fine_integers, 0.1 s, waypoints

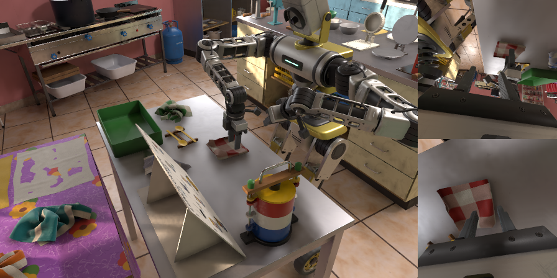R 374 16 62, 0 -5 -100, 7 100 -5, 43. L 298 154 208, -13 -69 -71, 98 -18 0, 51. Base. Camera 904 879 757, -36 -75 -56, -89 46 -4
37352,1563,6198,1074,31350,-809,4299,29845,15417,20769,19404,16145,-8027,5076,0,0,0

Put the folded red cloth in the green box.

37407,1946,4444,1049,31352,-800,4099,29854,15416,20766,19551,16110,-7986,5076,-69,-3,3
